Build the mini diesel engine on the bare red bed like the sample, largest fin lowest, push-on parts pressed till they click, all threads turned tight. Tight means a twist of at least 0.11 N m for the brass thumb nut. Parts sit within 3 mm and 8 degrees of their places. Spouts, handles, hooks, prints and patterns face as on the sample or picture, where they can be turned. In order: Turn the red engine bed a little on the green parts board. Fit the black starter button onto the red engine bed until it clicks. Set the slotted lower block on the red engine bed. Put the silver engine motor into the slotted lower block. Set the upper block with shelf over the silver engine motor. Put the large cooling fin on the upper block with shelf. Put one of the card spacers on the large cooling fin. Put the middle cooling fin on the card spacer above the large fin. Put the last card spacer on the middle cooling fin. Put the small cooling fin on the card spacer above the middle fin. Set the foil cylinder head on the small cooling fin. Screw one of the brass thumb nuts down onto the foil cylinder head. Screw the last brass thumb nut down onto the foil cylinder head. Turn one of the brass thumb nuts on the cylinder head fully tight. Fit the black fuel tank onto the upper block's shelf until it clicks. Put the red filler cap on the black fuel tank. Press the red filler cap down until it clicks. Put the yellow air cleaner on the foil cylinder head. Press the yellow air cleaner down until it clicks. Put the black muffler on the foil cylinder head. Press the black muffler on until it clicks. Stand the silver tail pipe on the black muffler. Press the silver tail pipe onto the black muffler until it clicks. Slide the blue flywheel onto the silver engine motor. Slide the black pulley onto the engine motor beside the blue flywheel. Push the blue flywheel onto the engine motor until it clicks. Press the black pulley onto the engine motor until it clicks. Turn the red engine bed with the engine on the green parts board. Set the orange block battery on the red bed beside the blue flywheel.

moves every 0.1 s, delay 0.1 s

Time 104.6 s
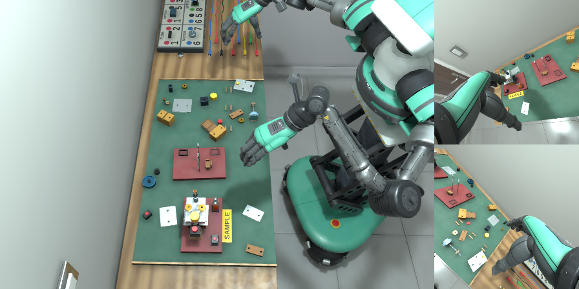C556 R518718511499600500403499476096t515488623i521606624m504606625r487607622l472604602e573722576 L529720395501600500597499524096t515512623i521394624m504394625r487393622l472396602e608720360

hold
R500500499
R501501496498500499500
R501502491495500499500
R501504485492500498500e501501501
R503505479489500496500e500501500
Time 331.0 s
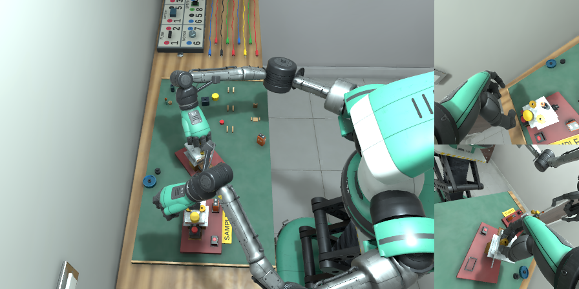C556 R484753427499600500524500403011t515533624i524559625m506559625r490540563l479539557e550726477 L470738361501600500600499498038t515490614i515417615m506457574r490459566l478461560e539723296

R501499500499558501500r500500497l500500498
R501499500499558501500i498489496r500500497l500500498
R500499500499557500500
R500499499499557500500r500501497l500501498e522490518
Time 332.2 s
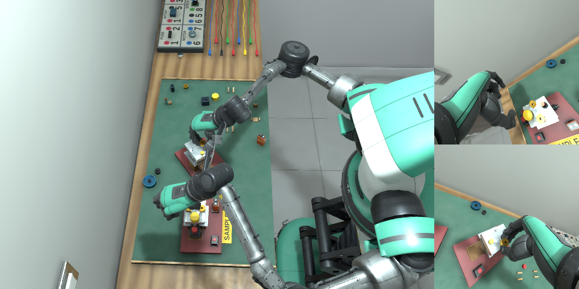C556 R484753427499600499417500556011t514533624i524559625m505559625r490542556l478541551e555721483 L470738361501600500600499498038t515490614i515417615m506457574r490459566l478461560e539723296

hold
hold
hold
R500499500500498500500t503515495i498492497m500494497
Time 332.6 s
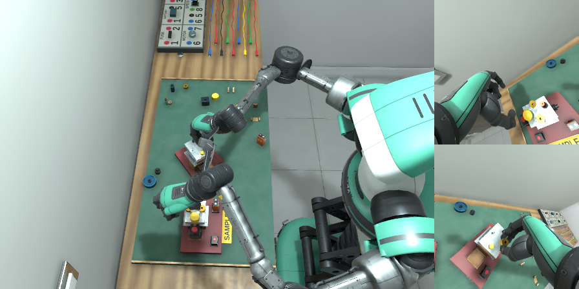C556 R484753427499600500425499566011t514533624i524559625m505559625r490542556l478541551e552721480 L470738361501600500600499498038t515490614i515417615m506457574r490459566l478461560e539723296

R500499500500492500500t501505498i499497499m500498499e505497506
R500499500500473499500t500499500i500501500m500501500
R500499500500455499500t500499500i500501500m500501500
R501500501500445500500t499499500i500502500m500502500
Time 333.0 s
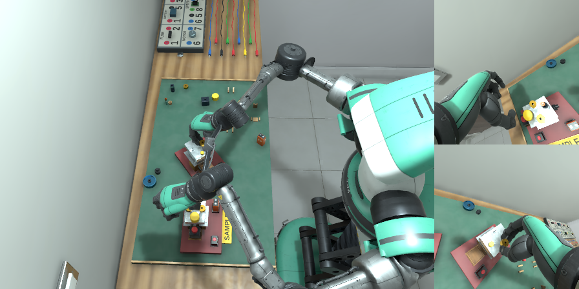C556 R484753427500600500407500537015t515531624i524561625m505560625r490542556l478541551e558721486 L470738361501600500600499498038t515490614i515417615m506457574r490459566l478461560e539723296

R501500501500443500500t499499500i500502500m500502500e531504527
R501500500500442500500
R500499500499442500500
R500500500499443500500
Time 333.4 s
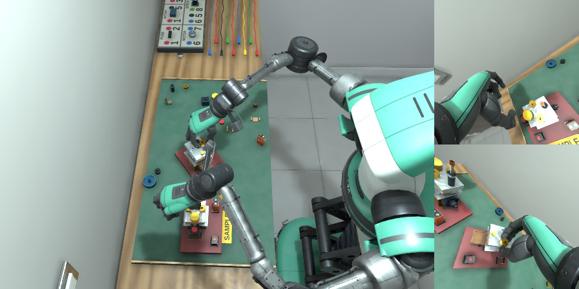C556 R484752427499600501409500458017t514530624i524563625m505562625r490542556l478541551e567723494 L470738361501600500600499498038t515490614i515417615m506457574r490459566l478461560e539723296

R499500501499443500500i500501500r500499501l500499501
R500500500499442500500t501500500m501501500r500497503l501498503
R500500499499442500500r500498506l501498505e473504478
R500500499500442500500
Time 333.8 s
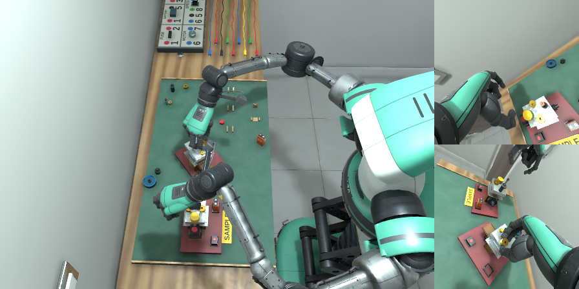C556 R484753428498600500468499405018t514530624i524564625m506563625r490540559l479539554e561726489 L470738361501600500600499498038t515490614i515417615m506457574r490459566l478461560e539723296

R500500499500443500500r500500503
R500500499500442500500m500501500r500500502l500500502
R500500499501446500500r500500502
R501499499501465500500r500500502l500500502
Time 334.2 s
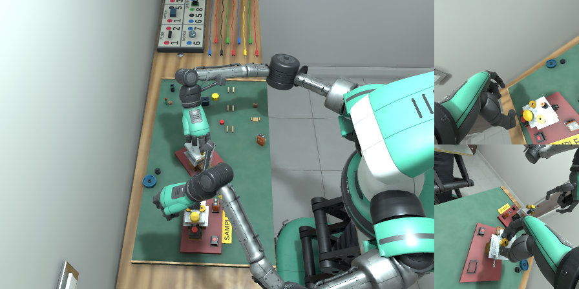C556 R484753427498600498545499411019t515530624i524564626m506564625r490540563l478539557e547725472 L470738361501600500600499498038t515490614i515417615m506457574r490459566l478461560e539723296

R501499500501486499500r500500502
R501499501501497500500r500500502l501500502
hold
Rl500500501
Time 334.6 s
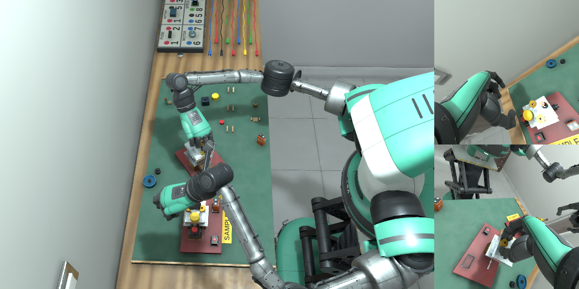C556 R484753427498600499556500417020t515529625i524564626m506564625r490540565l479539559e544724468 L470738361501600500600499498038t515490614i515417615m506457574r490459566l478461560e539723296

Rt500504500i500497500m500498500
R500500500t500506500i500495500m500496500
R500500500500501500500t500501500i500495500m500496500
R501500500i500496499m500496500e501497502
R501500500500502500500t500507498m500499499
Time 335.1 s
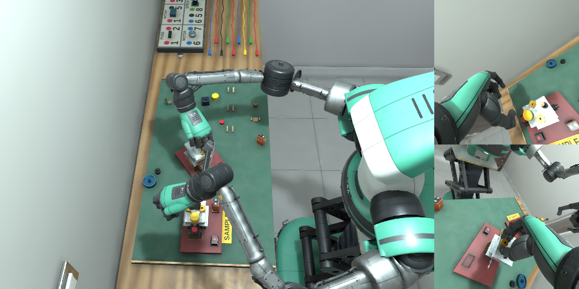C556 R484753427498600499555500417015t515530625i524560626m506560625r490540566l478539559e545724469 L470738361501600500600499498038t515490614i515417615m506457574r490459566l478461560e539723296

R500500500500503500500t501516496i499495498m500497498r500501498l501501498
R500500500500508500500t503523492i498491497m500493496r500500497
R500500500500525500500t503524491i498490496m500492496r500500497l501501497
R501500500500544500500t503522492i498489496r500500497
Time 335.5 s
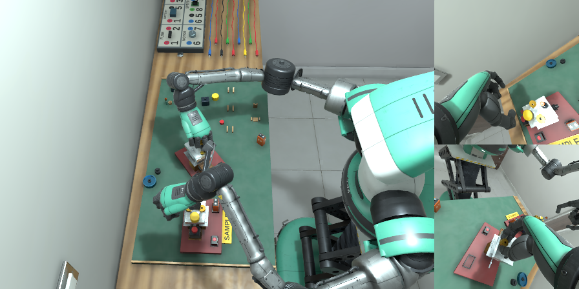C556 R484753427498600499548500412012t515533624i524559625m506560624r490540563l479540557e547724473 L470738361501600500600499498038t515490614i515417615m506457574r490459566l478461560e539723296

R501499500500555500500t502515495i498492497m499495498r500500497l500500498e535506545
R501499500499557500500t502516495m499494498r500500497l500500498
R500499500499558501500t503518494i498491497m499493497r500500497l500500498
R500499500499558501500t504520493i498489497m500492497l500501498
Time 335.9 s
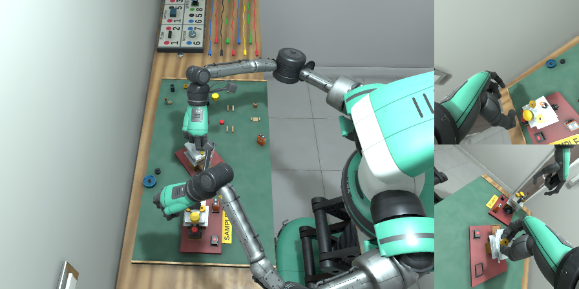C556 R484753428499600500474500403012t514533624i524560625m506560624r490540560l479540555e561726489 L470738361501600500600499498038t515490614i515417615m506457574r490459566l478461560e539723296

R500499499499557500500t504521492i498489496m500491496r500501497l500501498e525490520
R500499499499557500500i498488496l500501498
R500500499500557500500l500501498
R500499499500558500500r500501499
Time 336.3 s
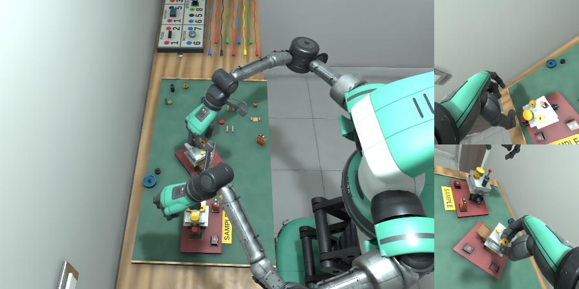C556 R484753428499600500412499452011t514534624i524559625m506560624r490541557l478541552e567722494 L470738361501600500600499498038t515490614i515417615m506457574r490459566l478461560e539723296

R500499499500558500500
R499499499500558500500e472492477
R499499500500558500500r499501499
R500499500501554500500
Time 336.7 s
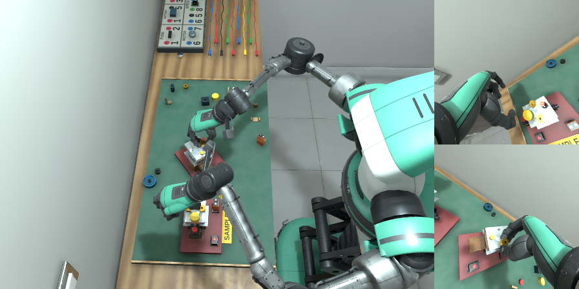C556 R484753427499600499405499530011t514533624i524559625m506560624r490542556l478542551e558720486 L470738361501600500600499498038t515490614i515417615m506457574r490459566l478461560e539723296

R500499500501536500500
hold
hold
hold
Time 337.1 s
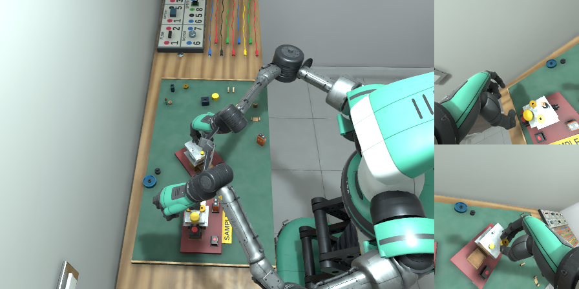C556 R484753427498600499425499566011t514533624i524559625m506559624r490542556l478542551e552720480 L470738361501600500600499498038t515490614i515417615m506457574r490459566l478461560e539723296

R500499500501498499500t504517495i498492497m500494498
R500499500500492499500t501506498i499497499m500498499
R500499500500473499500t500499500i500501500m500501500e516499518
R500500500500455500500t500499500i500501500m500501500
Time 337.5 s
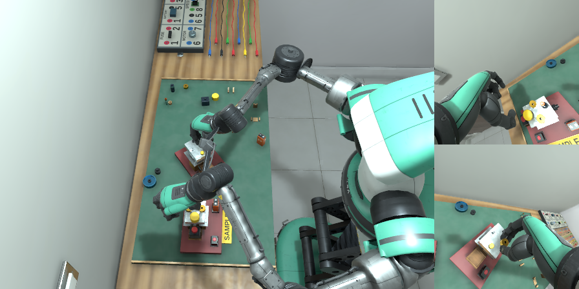C556 R484753427499600500419500559013t514532624i524559626m506560625r490542556l478542551e555720483 L470738361501600500600499498038t515490614i515417615m506457574r490459566l478461560e539723296

R501499500500445500500t500499500i500502500m500502500
R501500500500443500500t499499500i500502500m500502500
R500500500499442500500i500502500m500502500e524505519
R500500501499442500500
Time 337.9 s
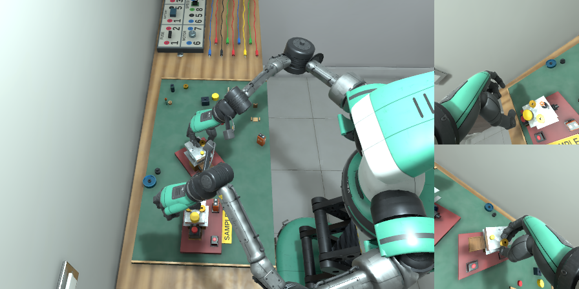C556 R484753427499600501401499487017t514530625i524562626m506563625r490542556l478542551e566722493 L470738361501600500600499498038t515490614i515417615m506457574r490459566l478461560e539723296

R500499501499443500500
R500500500499443500500t501500500i500501500m500499500r500499502l500499502
R500500499499442500500m500499500r500499504l501498503
R500500499500442500500i499501500m500500501r501497505l501498506
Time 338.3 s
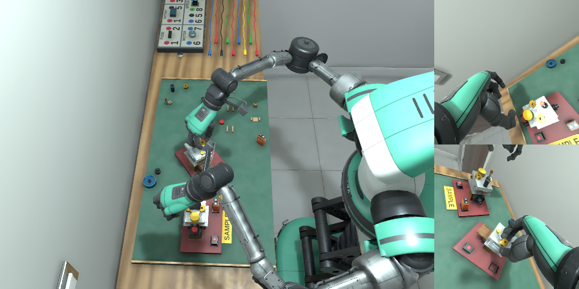C556 R484752428498600500441499420018t514530625i524563626m506563625r490542557l478541552e564725492 L470738361501600500600499498038t515490614i515417615m506457574r490459566l478461560e539723296

R500500499500442500500r500499506e467501469
R500501499500442500500m500501500l500500503
R500500499500442500500r500501503l500500502
R500500499501446500500r500500502
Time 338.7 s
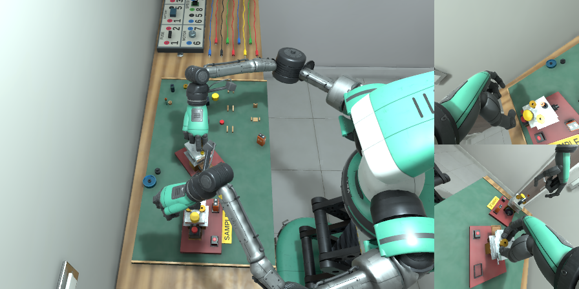C556 R484753427498600499518499402019t515530625i523564626m506563625r490540563l478540557e550725477 L470738361501600500600499498038t515490614i515417615m506457574r490459566l478461560e539723296

R500499499501465500500
Rr500500501
hold
R501499501501500500500
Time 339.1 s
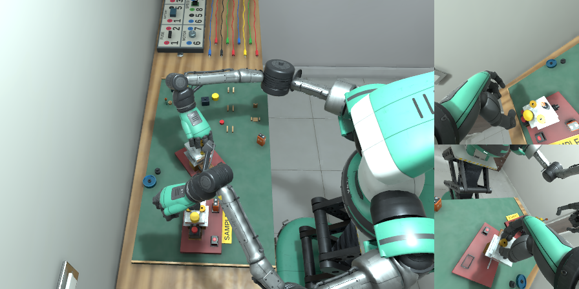C556 R484753427498600498556500417020t515529625i523564626m506564625r490540565l478539558e545723468 L470738361501600500600499498038t515490614i515417615m506457574r490459566l478461560e539723296

Rt501501499
R500500500t501504500i500496500m500498501r500500501l500500501
Rt500506500i500494500m500496500
Rt499500500i500494500m500495500
